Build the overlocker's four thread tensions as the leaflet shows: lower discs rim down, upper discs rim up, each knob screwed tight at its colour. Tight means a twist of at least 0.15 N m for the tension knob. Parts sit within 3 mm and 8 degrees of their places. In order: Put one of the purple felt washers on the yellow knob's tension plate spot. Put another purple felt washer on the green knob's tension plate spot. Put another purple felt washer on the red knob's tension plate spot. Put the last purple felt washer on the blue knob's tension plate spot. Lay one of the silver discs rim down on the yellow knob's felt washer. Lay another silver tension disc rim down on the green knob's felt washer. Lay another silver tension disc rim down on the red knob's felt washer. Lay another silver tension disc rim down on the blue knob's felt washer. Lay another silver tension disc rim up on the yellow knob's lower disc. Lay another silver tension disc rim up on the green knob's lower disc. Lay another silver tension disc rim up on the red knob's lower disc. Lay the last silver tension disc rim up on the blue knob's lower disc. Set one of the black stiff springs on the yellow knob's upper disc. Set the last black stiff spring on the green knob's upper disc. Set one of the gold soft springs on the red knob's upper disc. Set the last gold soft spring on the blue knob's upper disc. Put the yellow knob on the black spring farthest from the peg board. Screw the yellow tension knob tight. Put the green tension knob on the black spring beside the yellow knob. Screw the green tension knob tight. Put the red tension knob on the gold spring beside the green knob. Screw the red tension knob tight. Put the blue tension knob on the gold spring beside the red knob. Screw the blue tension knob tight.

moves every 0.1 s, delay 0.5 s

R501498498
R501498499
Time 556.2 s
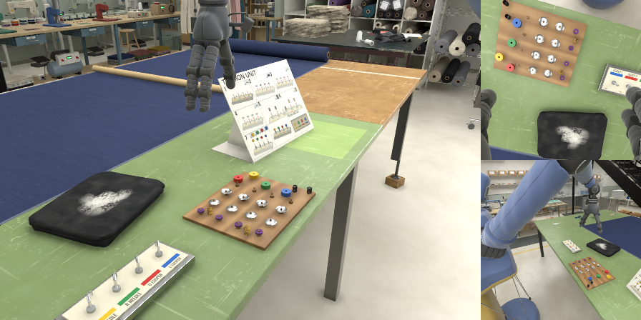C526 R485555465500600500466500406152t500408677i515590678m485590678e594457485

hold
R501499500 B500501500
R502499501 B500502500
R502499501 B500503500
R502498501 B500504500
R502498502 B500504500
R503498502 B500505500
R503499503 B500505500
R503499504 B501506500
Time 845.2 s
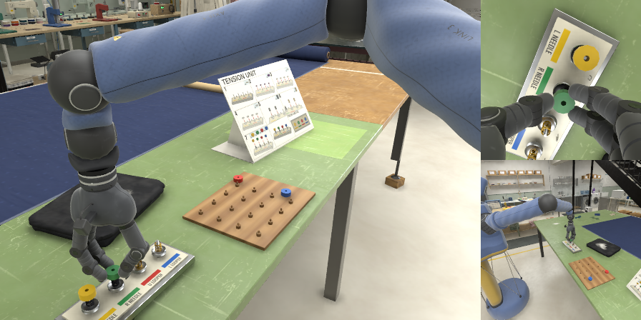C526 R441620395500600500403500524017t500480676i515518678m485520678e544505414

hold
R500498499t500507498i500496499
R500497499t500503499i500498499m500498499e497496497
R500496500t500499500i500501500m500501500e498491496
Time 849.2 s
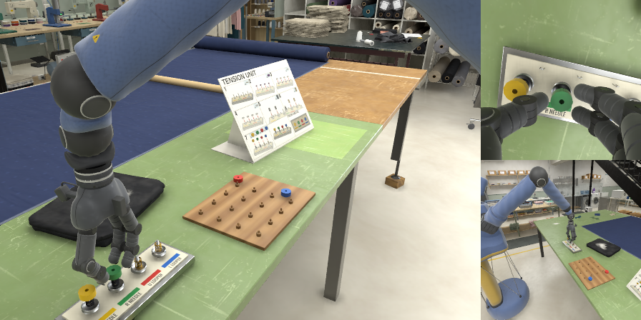C526 R439619395500600500527500596028t500474677i515525678m485524678e532468388

R501501499i500499500m500501500
Rt500507498i500496499m500496499
Rt500515495i500492497m500492497
Rt500517493i500490496m500490496
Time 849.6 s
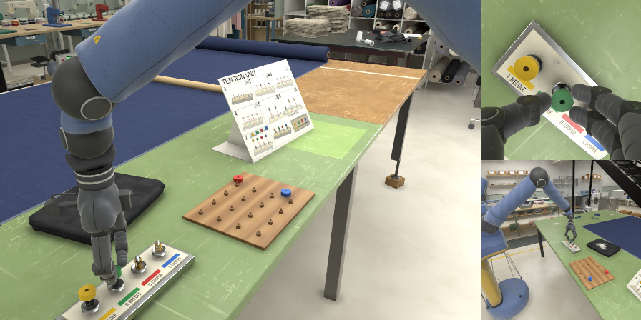C526 R440620395500600500481500598021t500478677i515521678m485521678e533469389

Rt500517493i500489496m500489496
hold
Ri500488496m500488496
R500498499500507500500e503515512
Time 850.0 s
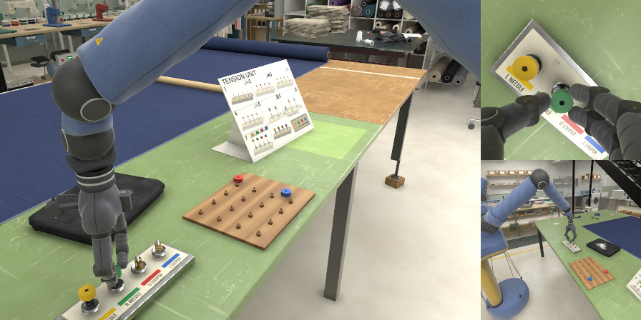C526 R440621395500600500481500598020t500477677i515519678m485520678e534472391

R500498500500522500500e507524520
R500498500500536500500e504518515
R500498499500545500500
R499499499500550500500
R499499499500551500500
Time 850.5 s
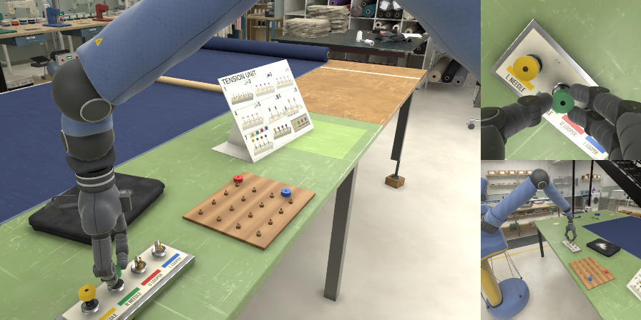C526 R440621395500600500483500598018t500479676i515519677m485519677e534472391

R500498500501550500500e503519512
R500499500501550500500
R500499500500550500500
R501499499500550500500
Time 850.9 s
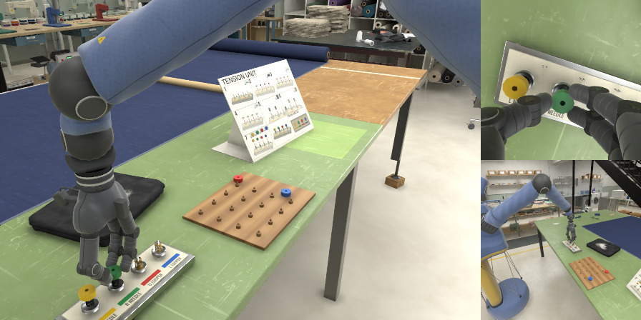C526 R439621395500600500537500593018t500479676i515519677m485519677e537478397

R501499499500550500500e502519511
R501499499500550500500
R501499499500551500500
R501499499501550500500e501516508
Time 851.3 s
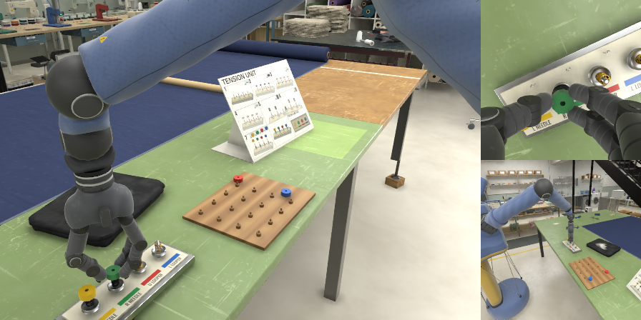C526 R439621395500600500590500544018t500479676i515518677m485519677e538485402

R501499499501551500500
R501499499500550500500
R501499499500550500500e501516507
R501499499500550500500
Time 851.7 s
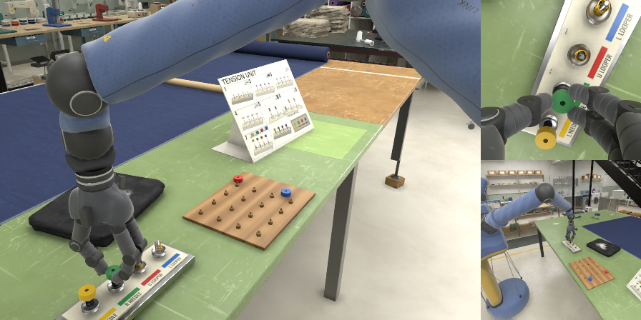C526 R439621395500600500596500471018t500479676i515518677m485519677e540491406

R502499499500550500500
R501499498500550500500e501514506
R501499498500550500500
R501499499500551500500e500514505
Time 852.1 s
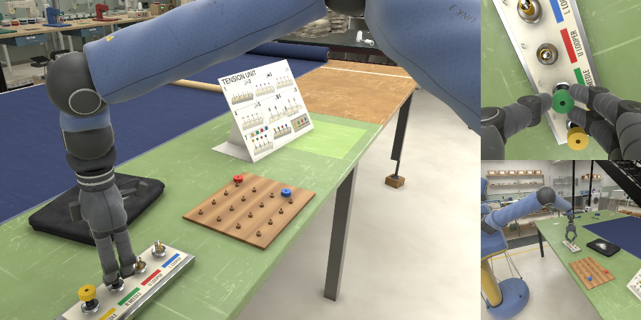C526 R440621396500600500550500413018t500479676i515518677m485519677e542495409

R501498499501547500500e499501500
R501498498501543500500e494482491
R501498498500535500500e494479490
R501498499500528500500
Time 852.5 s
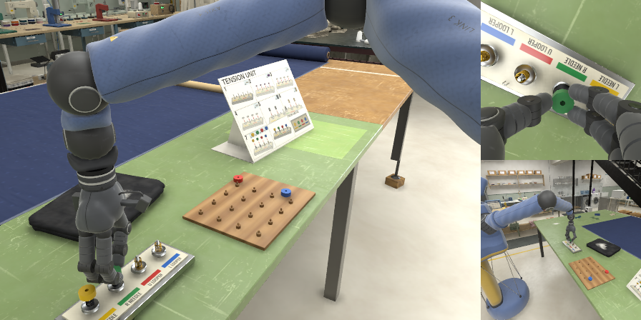C526 R440621396500600500478500402018t500479676i515518677m485519677e543501412

R501498499500524500500t500513495i500492497m500490496
R501498499500523500500t500514495i500491497m500489496e498498498
R501498499500523500500t500515494i500490496m500488495e497492495
R501497499501523500500
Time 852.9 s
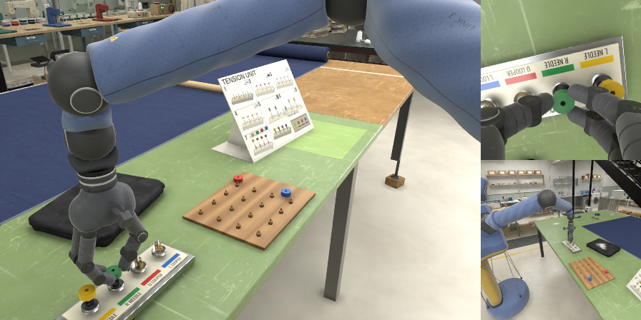C526 R440621396500600500423500436016t500480676i515517677m485519677e543499411

R501498499501519500500
R501498500500513500500
R501497500500509500500
R501498500500508500500
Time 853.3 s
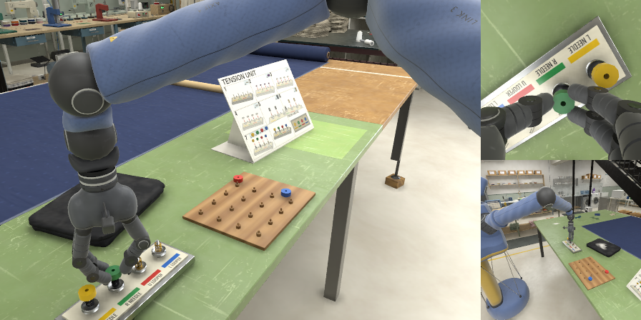C526 R441621395500600500405500468015t500480676i515517677m485519677e543496410

R500498500500508500500
R500497500500508500500
R501497500501508500500
R501498500501508500500
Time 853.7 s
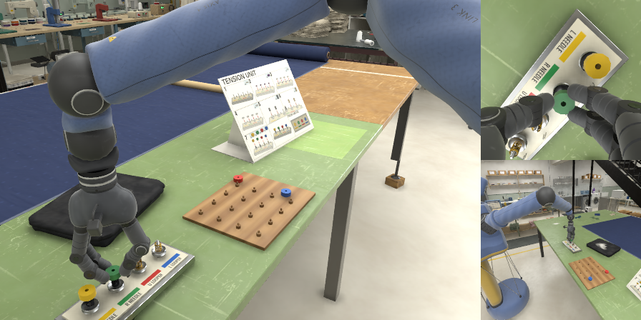C526 R441621395500600500400500492015t500481676i515517677m485519677e543495409

R501498500500508500500
R501498499500499500500
hold
hold
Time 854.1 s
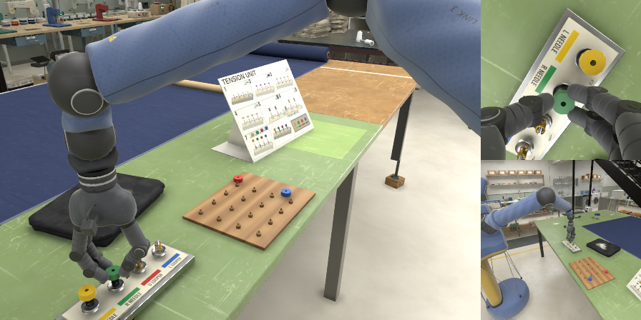C526 R441621395500600499400500503015t500481676i515517677m485519677e543496410

hold
hold
Rt500511496i500494498m500490497
Rt500504499i500498499m500497499
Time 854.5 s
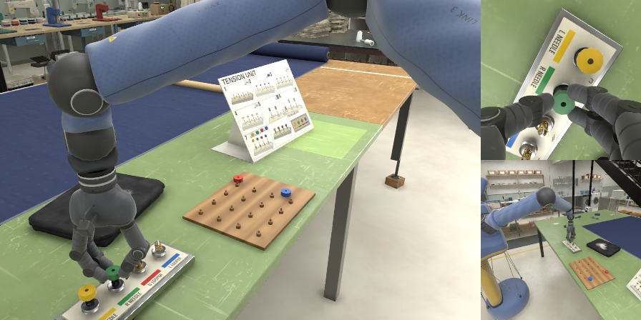C526 R441621395500600500400500506015t500481676i515516677m485519677e543496410

Rt500499500i500501500m500501500
Rt500498500i500502500m500502500
Rt500497500i500503500m500503500
Rt500497500
Ri500502500m500502500
hold
R501497498t500499500i500502500
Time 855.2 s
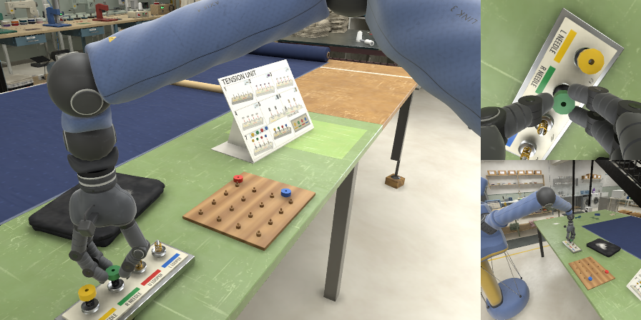C526 R441621395500600500400500506018t500479676i515518677m485521677e542496410

R500492498
R501486500500498500500
R506480510500489500500t500498500i500502500m500501500
R512478521500480500500i500503500m500502500
R518483534500474500500t500498501i500503501
R522492543500472500500e521500507
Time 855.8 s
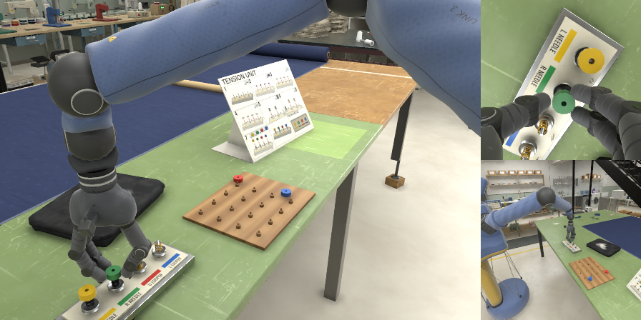C526 R441621395500600500400500506024t500476676i515521677m485524677e543496410

R524497548500470500500t500499501e521503508
R524499548501469500500t500499500i500501500e518502506
R524498547501467500500e515500504
R524497547501466500500e513498502
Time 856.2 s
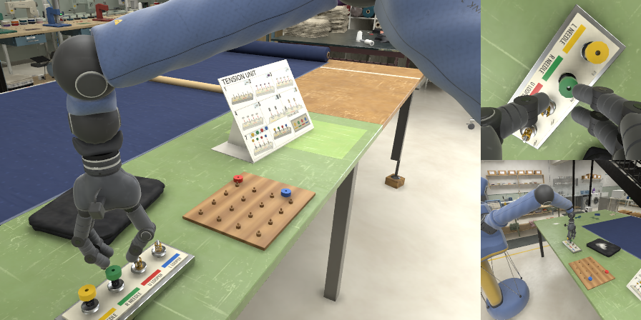C526 R443614400500600500400500491027t500474676i515523677m485524678e547492409

R524497547501465500500e509498501
R525498548501464500500e508499501
R525498549501463500500e506499501
R525498548501462500500e503498500
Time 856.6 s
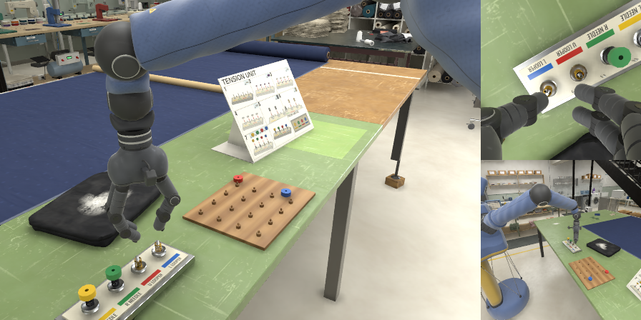C526 R452612420500600499414500449030t500473677i515526678m485526678e557491412

R524498547501463500500e499498499
R524497548501462500500
R524497547501462500500
R525498548502462500500
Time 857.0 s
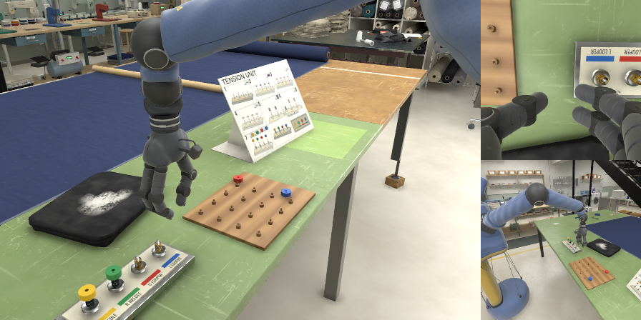C526 R462612441500600499450499413031t500472677i515526678m485526678e564490413

R524498547502463500500
R524498548501464500500
R525499548501464500500
R525501547501466500500
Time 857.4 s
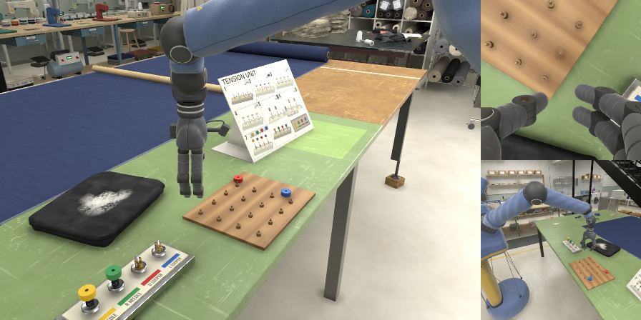C526 R472612462500600499504499400031t500472677i515526678m485526678e566488413

R524506545501467500500
R522513543501468500500
R518520535501469501500
R513525524501470501500
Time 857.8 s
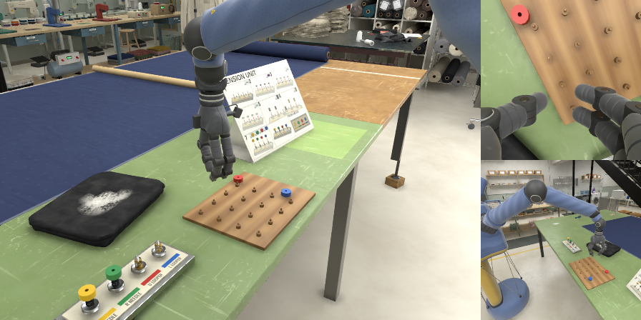C526 R482612484500600499556499417031t500472677i515526678m485526678e562486411

R508523512501472501500
R503517503501476500500
R501508499501486500500
hold
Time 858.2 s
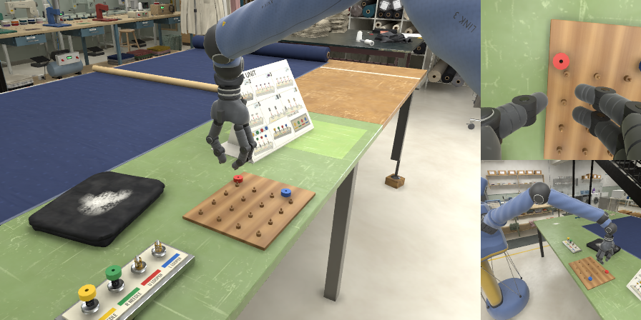C526 R492616504501600499589499454031t500472677i515526678m485526678e554491411

R501499498501500501500
hold
hold
R500502497
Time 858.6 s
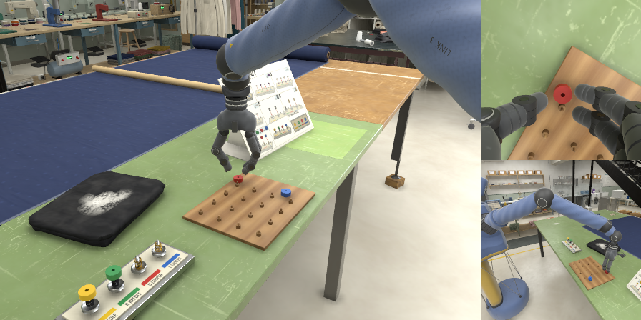C526 R495626512501600499600499494031t500472677i515526678m485526678e550497412

R501506497
R501509497
R501509498
R501507498
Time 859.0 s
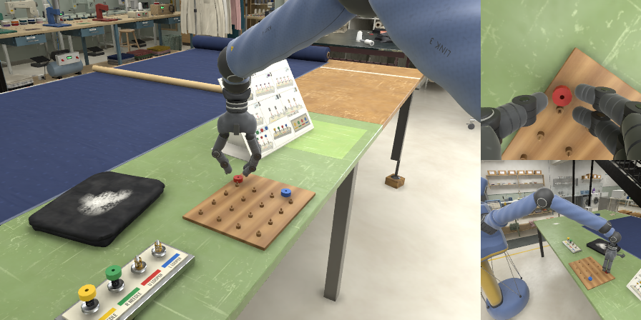C526 R495626512500600500600500498031t500472677i515526678m485526678e550497413

R501504499
hold
R500498498
R500498498t500505500i500496501m500497501
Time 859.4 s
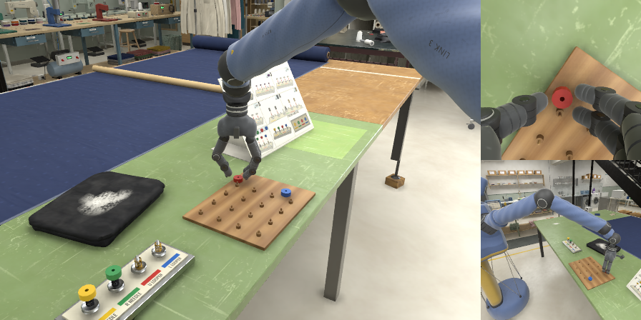C526 R495629511500600500600500497031t500472677i515526678m485526678e550498413

Rm500496501
Rt500505500i500495500
Rt500505500i500494500m500494500
Rt500505500i500494500m500494500
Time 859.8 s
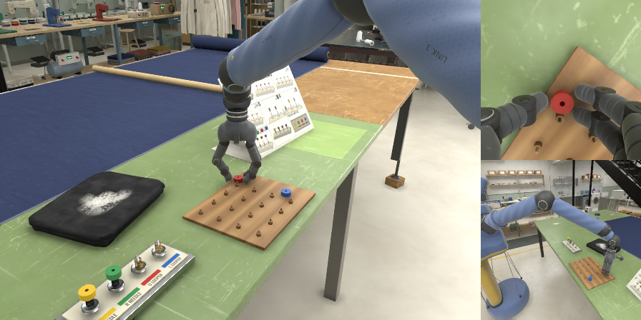C526 R495632511500600500600500497031t500472677i515526678m485526678e550500414

Rt500501500i500498500m500499500
Rt500504498i500497498m500497498
Rt500507497i500495497m500495497
Rt500510496i500493497m500493497
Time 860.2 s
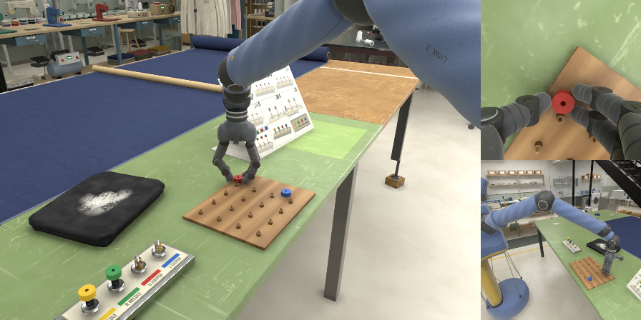C526 R495633511500600500600500497023t500477677i515523679m485523678e550500414

Rm500493498
hold
Rm500492498
Ri500496499
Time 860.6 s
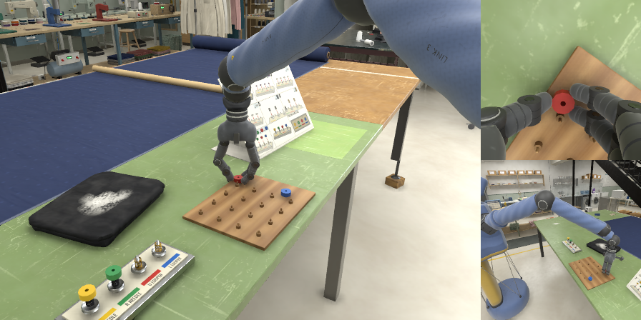C526 R495632511500600500600500497020t500478677i515520679m485521679e550500414

hold
hold
R501493498
R501487498500499500500
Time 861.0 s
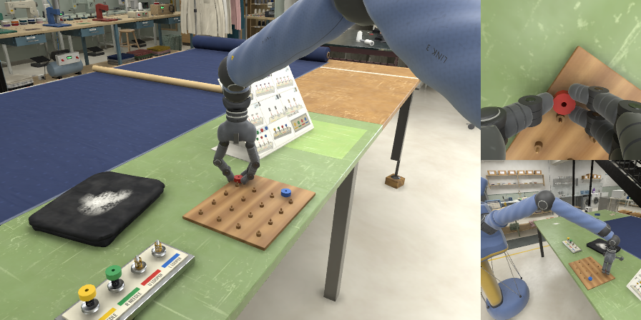C526 R495633511500600500600500497017t500480676i515518677m485521678e550500414

R500476497500495500500e499499499
R497467493500490500500
R492463481500487500500
R486465468500486500500
